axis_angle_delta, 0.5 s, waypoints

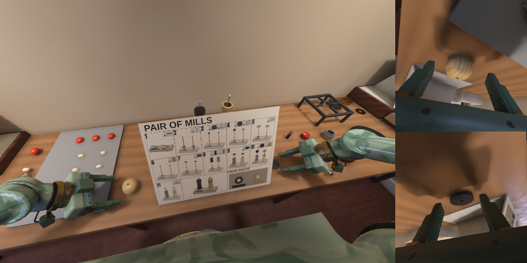R 319 -398 36, 22 56 -80, -93 36 -1, 57. L 312 247 55, 24 -56 -79, 92 39 1, 81. Base. Head -9 51. Camera 123 -12 545, 63 -10 -77, -16 -99 0

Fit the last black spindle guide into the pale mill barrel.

right position: 1.0 2.5 -1.8; rotation: 0.16 0.03 0.99 1.0; gripper: 5.8
left position: 0.0 0.0 0.0
base: 0.0 0.0 0.0
head: 0.1 0.0
